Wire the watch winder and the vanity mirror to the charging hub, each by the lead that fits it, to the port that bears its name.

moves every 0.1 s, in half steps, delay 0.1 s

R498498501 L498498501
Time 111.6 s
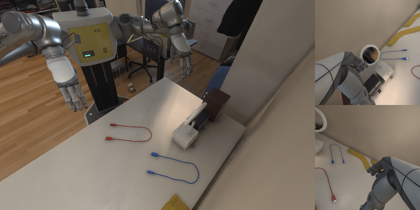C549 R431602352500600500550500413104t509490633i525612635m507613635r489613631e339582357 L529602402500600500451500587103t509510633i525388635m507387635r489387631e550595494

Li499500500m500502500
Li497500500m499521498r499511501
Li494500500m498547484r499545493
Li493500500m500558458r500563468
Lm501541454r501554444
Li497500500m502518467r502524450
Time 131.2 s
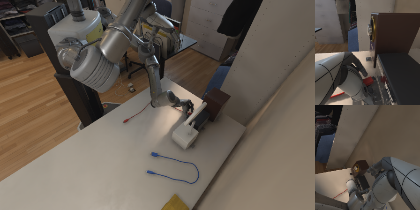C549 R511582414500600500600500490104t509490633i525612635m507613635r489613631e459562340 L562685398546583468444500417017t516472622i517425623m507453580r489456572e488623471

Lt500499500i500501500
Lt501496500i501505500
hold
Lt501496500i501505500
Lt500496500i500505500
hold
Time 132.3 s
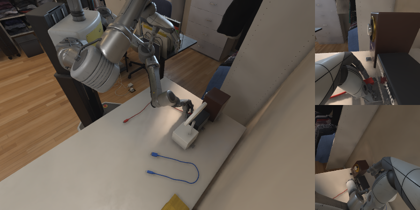C549 R511582414500600500600500490104t509490633i525612635m507613635r489613631e459562340 L562686398546583468444500417005t517465622i519435624m507453580r489456571e488623471

Lt504469485i507528480m500500496r500500497
Lt504468485i507529481m500500497r500500497
Lt504468485m500500497r500500497
Lt504468484m500500497r500500497
Lt504469484i507530480m500500497r500499497
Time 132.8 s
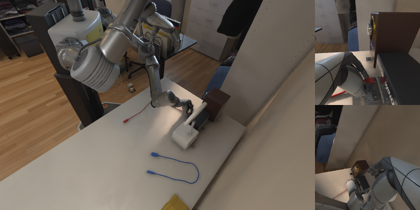C549 R511582414500600500600500490104t509490633i525612635m507613635r489613631e459562340 L562686398546583468444500417003t517464622i519435623m507453574r489456566e488623471

Lt504469484m500500497r500499497
Lt504469484m500500497r500499497
Lt504469484m500500497r500499497
L497496503t504469484m500499497
L495496504t504469484r500499499
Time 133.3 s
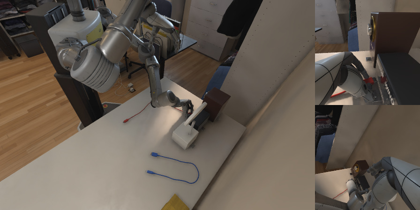C549 R511582414500600500600500490104t509490633i525612635m507613635r489613631e459562340 L562686398546583468444500417003t517464622i519435623m507453569r489455561e488623471

Lt504469484r500499499
Lt504469484m500499499
Lt504469484
Lt504469484
L494492505t504469484
L490482510t504469484
L484470518500504500500t504469484
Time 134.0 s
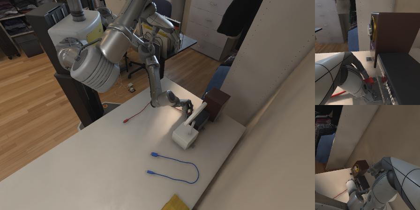C549 R511582414500600500600500490104t509490633i525612635m507613635r489613631e459562340 L562685398546583468444500417004t517464622i519435623m507451567r489454560e489623471

L475456526500512500500t504469484e550466560
L469450531501520502500t504469484e554468575
L468446534501522502500t504469484e545486580
L472454529500520503500t504469484
L477464522498514501500t504469484
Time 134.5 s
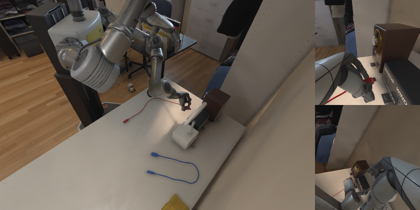C549 R511582414500600500600500490104t509490633i525612635m507613635r489613631e459562340 L556675404542583464435500424004t517464622i519435623m507451567r489454560e500617488

L485476513500508500500t504469484
Lt504469484
Lt504469484
Lt504469484
Lt504469484
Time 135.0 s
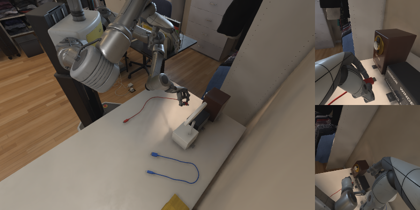C549 R511582414500600500600500490104t509490633i525612635m507613635r489613631e459562340 L552670407540583461430500429004t517464622i519435623m507451567r489454560e504615495

Lt504469484
Lt504469484
L498498501t504469484
Lt504469484
Lt504469484
L500498503t504469484
Lt504469484
L498500501t504469484
L503504497499502498500t504469484
L509510492497504500500t504469484
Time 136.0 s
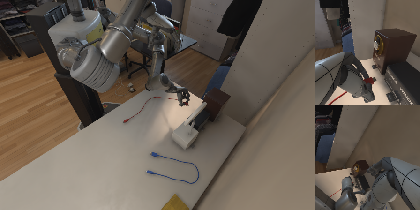C549 R511582414500600500600500490104t509490633i525612635m507613635r489613631e459562340 L553670407539583461430500429004t517464622i519435623m507451567r489454560e503615494

L517518486496506498500t504469484
L522522479496506498500t504469484
L522520477496506498500t504469484
L522516479496506498500t504469484
L519510482496504498500t504469484
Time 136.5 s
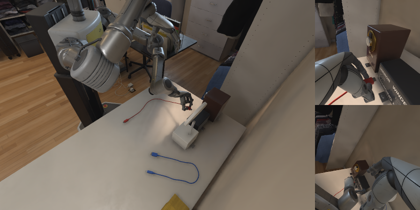C549 R511582414500600500600500490104t509490633i525612635m507613635r489613631e459562340 L558676401538582457426499433004t517464622i519435623m507451567r489454560e501618491

L515504487t504469484
L512500490t504469484e490496482
L508498491t504469484
L506496495t504469484
L505496496t504469484
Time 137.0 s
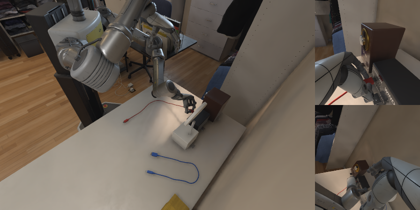C549 R511582414500600500600500490104t509490633i525612635m507613635r489613631e459562340 L562677397538581455425498434004t517464622i519435623m507451567r489454560e499618487

L503496497t504469483i507529480
L502498499t504469483
L502498499t504469484
Lt504469484
Lt504469484
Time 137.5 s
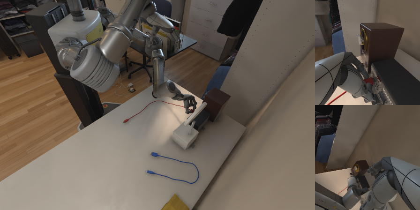C549 R511582414500600500600500490104t509490633i525612635m507613635r489613631e459562340 L563677397538581455425498434004t517464622i519435623m507451567r489454560e499619485

Lt504469484
Lt504469484
L503498497t504469484
L505498496t504469484
L508498494t504469484
L508498491t504469484
L510498490t504469484
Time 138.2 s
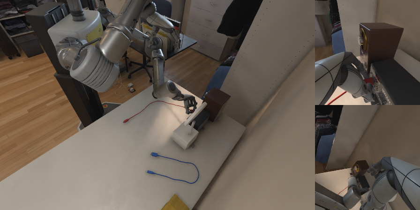C549 R511582414500600500600500490104t509490633i525612635m507613635r489613631e459562340 L563677396538581455425498433004t517464622i519435623m507451567r489454560e498619484

L509498492t504469484
L509498492t504469485
L509498492t504469485
Lt504469485
Lt504469484
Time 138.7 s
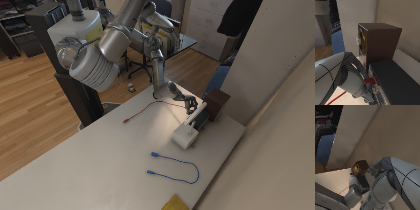C549 R511582414500600500600500490104t509490633i525612635m507613635r489613631e459562340 L564677395538581455426498433004t517464622i519435623m507451567r489454560e497619483

Lt504469484
Lt504469484
L509498492t504469484
Ri499500500m500493500r500498500 Lt504469484
Ri496500500m499472494r499479500 Lt504468485
Ri493500500m499446474r499445485 Lt504468485
Ri493500499m500445451r500437458 Lt504468485
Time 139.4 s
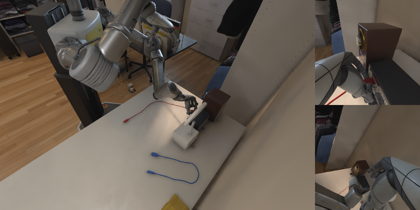C549 R511582414500600500600500490096t509490633i522612635m506593632r488599632e459562340 L564677395538581455426498433004t517464621i519436623m507451567r489454560e497619482

Rm501467457r501456444 Lt504468484
Ri498502499m501489477r502485457 Lt504468484
Rm501498492 Lt504468484
Rm500499494r501500494 Lt504468485
Rt501504501i499500500r500500498 L508498494t503475490i505523487
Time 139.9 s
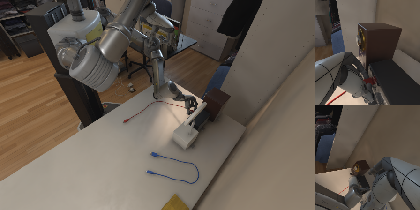C549 R511582414500600500600500490072t509490633i517609635m507547584r489543573e459562340 L564677395538581455426498433004t517464621i519436623m507451567r489454560e497619482

Rt501507501i500496500 L505498496t501491497i502509496
Rt502510500i500493500 L501498502500500500500t500501500i500500501
Rt502510500i500491500 Li500499500
Rt502510500i500490500 Lt500501500
Rt502510497i500490497 Li500499500
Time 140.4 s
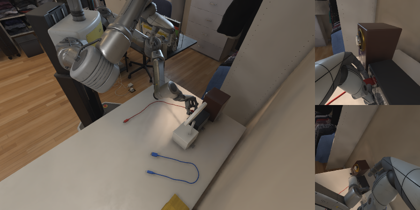C549 R511582413500600500599500490055t511502634i516600636m506547580r489543571e459562340 L565677395538581455426498433007t517466622i519434623m507451567r489454560e497619483

Rt502510493i500489493 Lt500502500i500497500
Rt503510490i500490490 Lt499505500i499493500m500501504r500501503
R497502503500502500500t502510491i500491491 L497494505t499506500m500502507r500501506
R490516498502510499500t502510495i500491495 L495486512t499503500m500502508r500501507
R481534492503522500500t502509498i501490498 L492476522m500501508r500501506
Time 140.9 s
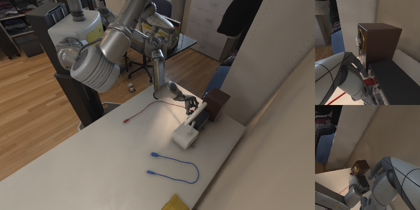C549 R511583414500600500599500489030t514519623i516582624m506547580r489543571e459562340 L565676396538581455426498433015t516472622i518428623m507453573r489455564e497619483

R471552487504540499500i501494499e481492490 L490464535r500501505
R466564484506556498500i501495500e476476493 L486454546501502502500r500501504e530470553
R463566484507566496500t500503500i500497500e481464502 L486448555503504503500m500499502e534464563
R464562485507570496500t501504500e490458513 L487448560504508505500e530464568
R469558487508572494500t500504498i501490497m500500499r500500499e500454526 L490450563507510505500e526464569
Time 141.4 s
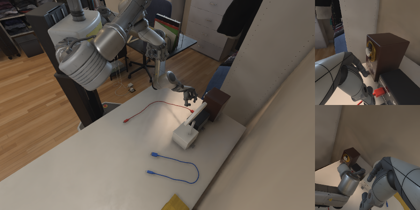C549 R503598409503600506585500447017t516527622i517573624m507547580r489543571e455558338 L562666406537582455424498435015t516472622i518427623m507453580r489456571e504613495

R469556487506574492500t500501500i500499500m500501500r500500501e510454534 L490452563507512505500e523462569
R470554489505574493500m500500501r500500501e519454542 L490452563508512506500
R471550490504574492500t500500501m500500501e524456551 L490452563508512506500
R474548490504576492500e526456556 L491452564509514508500
R474548490502576490500r500500499e528458560 L491452564511516507500
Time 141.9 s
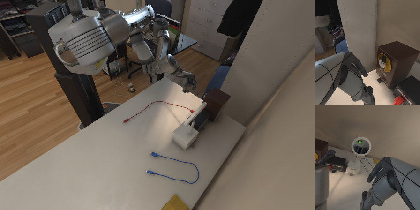C549 R496613406515599505534500406014t516529622i518572624m507547580r489543572e457545347 L559654422529586457418499443015t516472622i518427623m507453580r489456571e510603514

R475546492501576492500e529458564 L491452564511516507500
R475546492498576491500e534476557 L489456566511516507500
R476544493498574491500e538502543 L491454564511516507500
R478546492497574490500e543522530 L494454565512516505500
R477546491495576491500e542532520 L492454563512518505500
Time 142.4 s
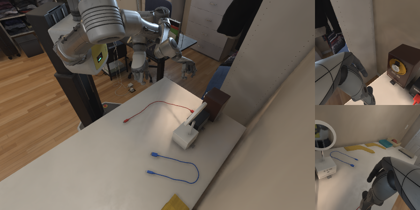C549 R491626403523597492467500406014t516529622i518572624m507547580r489543571e464538361 L557642439518591462411499455015t516472622i518427623m507453580r489456571e511591533

R477546491495576491500e537538511 L491456564512518505500
R478546492494574492500e532540505 L491454564512516505500
R477548491493574495500e527542498 L491456564512516505500
R478548489493574495500e521542491 L491454564514516504500
R478548489493574495500e515550477 L491456564513514503500
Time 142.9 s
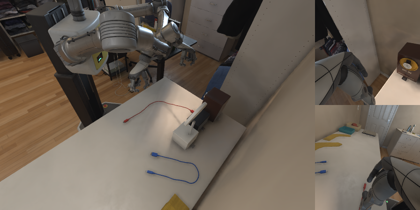C549 R485638399517594471414499448014t516529622i518572624m507547580r489543571e473547364 L555631456509595470405499469015t516472622i518427623m507453580r489456571e508580550

R477550488492574496500e510556468 L492456563511514504500
R477552485490574498500 L492456563510514502500
R477554485492574499500 L491456564510512502500
R477556485492574499500 L489458566510510502500
R476560483491572502500 L491460562507510502500
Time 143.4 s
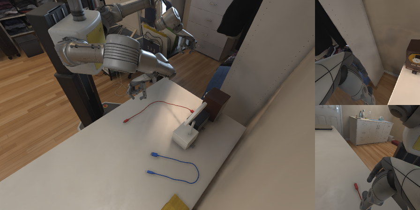C549 R479652395494591459401500514014t516529622i518572624m507547580r489543571e475559357 L553621473504598478402500481015t516472622i518427623m507453580r489456571e501571565

R473564480491572502500 L493460558506508501500
R472568479494568502500 L494468546506506501500
R475570479495562504500e468564446 L494478534
R478562482497546503500e472562453 L497488518
R483548486498532501500e480546470
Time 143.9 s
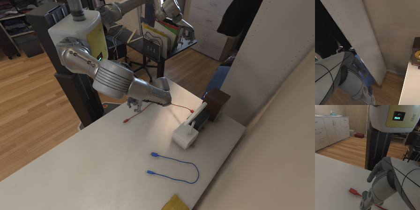C549 R471669390466587464427500568014t516529622i518572624m507547580r489543571e469573344 L551613485503598482401500487015t516472622i518427623m507453580r489456571e494567576

R491526492500516500500e490520488
L497500503e501496494
Le502498496
hold
hold
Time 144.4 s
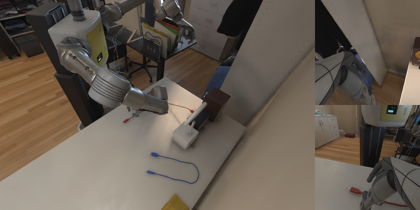C549 R470674389462587467434500575014t516529622i518572624m507547580r489543571e466578340 L551613486502598482401500486015t516472622i518427623m507453580r489456571e493566576

hold
hold
R492504496
R484510490
R476518483
R471526480499500498500
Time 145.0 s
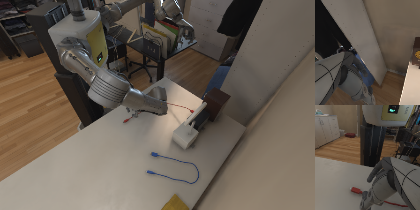C549 R468676388462587467434500575014t516529622i518572624m507547580r489543571e465579339 L551613486502598482401500486015t516472622i518427623m507453580r489456571e493566576

R471534480
R476538483
R485532489
R491522495e500526497
R494512499e502518499
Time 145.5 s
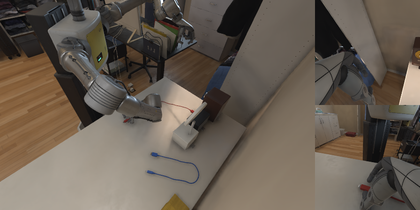C549 R463684383463587467434500575014t516529622i518572624m507547580r489543571e463583336 L551613485502598482401500486015t516472622i518427623m507453580r489456571e493566576

Re504508502
hold
hold
Rt500502500i500498500
Rt501505500i501495500
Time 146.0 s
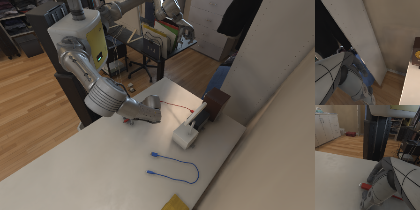C549 R462686383463587467434500575014t516529622i518572624m507547580r489543571e463585336 L551613485502598482401500486015t516472622i518427623m507453580r489456571e493566576

hold
Rt501505500i501495500
Rt501505500i500495500
Rt501505500i500495500
Rt501505500i500495500
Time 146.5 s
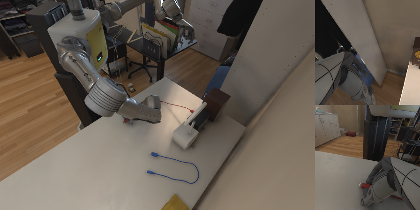C549 R462686383463587467434500575003t517537622i519565624m507547580r489543571e463585336 L551613485502598482401500486015t516472622i518427623m507453580r489456571e493566576

Rt500501500i500499500
Rt501512495i502488493m500500498r500500499
Rt503524488i505477485m500500496r500500497
Rt504532482i507470478r500500497
Rt504531483i507471480m500500497r500500497
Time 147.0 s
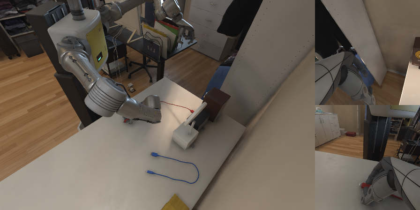C549 R462686383463587467434500575000t518539622i519563623m507547577r489544569e463585336 L551613485502598482401500486015t516472622i518427623m507453580r489456571e493566576

Rt503527487i505475484m500500497r500500497
Rt502522490i504479488m500500497r500500497
Rt501517493i503484492m500500497r500500497
Rt501514494i502486493m500500497r500501497
Rt501514494m500500497r500501497
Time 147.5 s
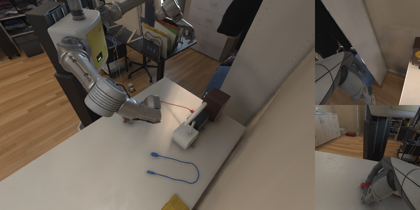C549 R462686383463587467434500575000t518540622i521563623m507547573r489544564e463585336 L551613485502598482401500486015t516472622i518427623m507453580r489456571e493566576

R498494501500498500500t501514495m500500497r500501497
R500478500500496500500t501515494m500501497
R503458497500492500500t501515494r500501498
R522440498500478500500t501515494r500502499
R544434500498462501500t501516493i503485492m500501499
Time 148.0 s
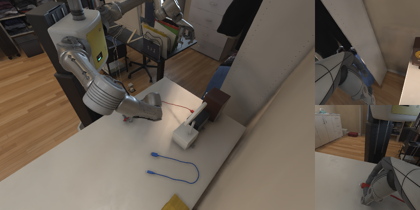C549 R463680382465587465430500572000t518539622i519563623m507548568r489545561e462582336 L551613485502598482401500486015t516472622i518427623m507453580r489456571e493566576

R565450503498448501500t502520492i504482490
R578468506498438501500t502523490i504479488
R579482508498434501500t503526487i505476485
R576486507498434501500t503529485i506473482
R573488507497432500500t504531482i506471479
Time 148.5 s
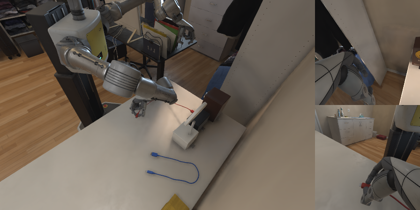C549 R484671382488587452403499524000t518540622i519563623m507549568r489547560e477576352 L552613486502598483401500486015t516472622i518427623m507453580r489456571e493566576

R572488506499430498500t504531483
R572488506499430498500t504531483
R572488506497432500500t504531483e530480558
R575490503497434500500t504531483e525480555
R578492498500434500500t504531483e517482543
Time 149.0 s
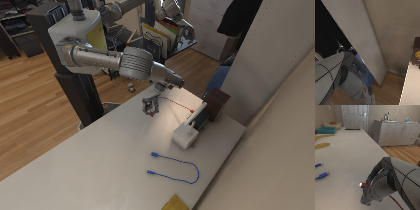C549 R502668383515587452405500470000t518540622i519563623m507549568r489547560e484573364 L551613486502598482401500486015t516472622i518427623m507453580r489456571e493566576

R581498485500438500500t504531483e510488525
R578504475499446498500t504531483e506494513
R563510469499460498500t504531483e504500507
R544512472499474498500t504531483
R523508481500486500500t504531483
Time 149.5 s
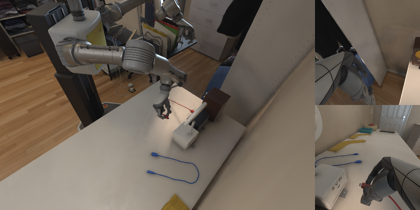C549 R522669379534587464428499431000t518540622i519563623m507549568r489547560e486569369 L551613486502598482401500486015t516472622i518427623m507453580r489456571e493566576

Rt504531483
Rt504529484i506472481
Rt503524488i505477486m500501499r500501499
Rt502519491i503482490m500501498r499501498
Rt501514494i502486493
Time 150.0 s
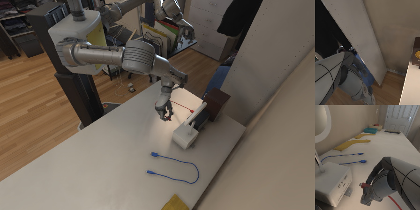C549 R524670377535587465430499428000t518540622i519563623m507549567r489547560e486569369 L551613486502598482401500486015t516472622i518427623m507453580r489456571e493566576

Rt501514494i502486493m500499500
R499500498t501514494r500500501
Rt502515494
Rt502515494m500500501
R497498500t502515494
Rt502515494r500499500
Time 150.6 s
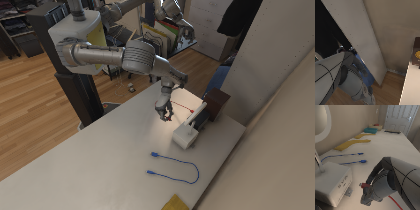C549 R524670377535587465430499428000t518539622i519563623m507549567r489547560e486570369 L551613486502598482401500486015t516472622i518427623m507453580r489456571e493566576

Rt501514494
Rt501514494
Rt501514494
Rt501514495i502487494
Rt501514495
Rt501514494
Rt501514494
R496504501t501514494
R494512502t501514494
R493526504t501514494
R492538506500500497500t501514494
R491546508t501514494
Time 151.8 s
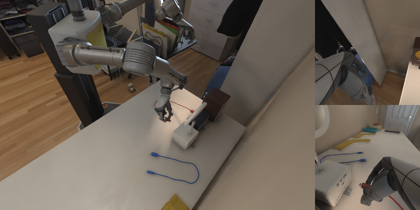C549 R523673377535587465430499428000t518539622i519563623m507549567r489547560e487572369 L551613486502598482401500486015t516472622i518427623m507453580r489456571e493566576

R489548506t501514494
R491542505t501514494
R495532504t501514495
R497518503t501514495
R497508500t501514494
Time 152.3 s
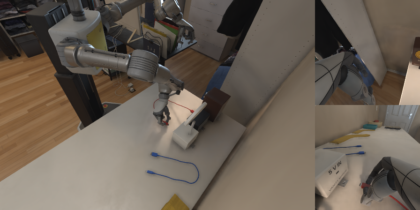C549 R522685379536586465430500428000t518539622i519563623m507549567r489547560e490581372 L551613486502598482401500486015t516472622i518427623m507453580r489456571e493566576

R497500500t501514494
Rt501514494
Rt501514494
Rt501514494
Rt501510496i502490496
Rt500504499i500496499
Rt500499500i500501500
